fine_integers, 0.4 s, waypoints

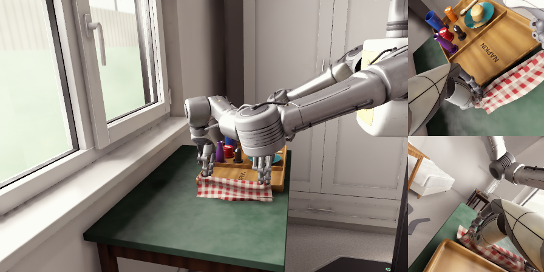R 431 153 810, 2 44 -90, 5 90 44, 0, tips 17 39 133, 26 56 135, 5 51 136, -11 47 60. L 635 141 813, 2 44 -90, 5 90 44, 0, tips 18 -46 133, 26 -58 136, 6 -56 135, -11 -46 60. Base. Camera 358 1071 1242, 27 -92 -29, -96 -27 -5
43090,15268,80988,795,30550,7033,0,1675,3923,13338,2580,5644,13469,477,5119,13568,-1070,4687,6020,63530,14124,81324,829,30517,7076,0,1787,-4587,13303,2604,-5808,13586,648,-5601,13456,-1059,-4636,6035,0,0,0

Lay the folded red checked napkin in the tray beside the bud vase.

42953,6588,78390,809,30562,7027,0,1874,5707,12718,2346,4776,13098,547,3940,12850,-1068,4614,6053,63330,5509,78612,829,30498,7010,0,1985,-6383,12509,2237,-4530,13018,575,-4703,12958,-1059,-4658,6101,-1,-1,-3
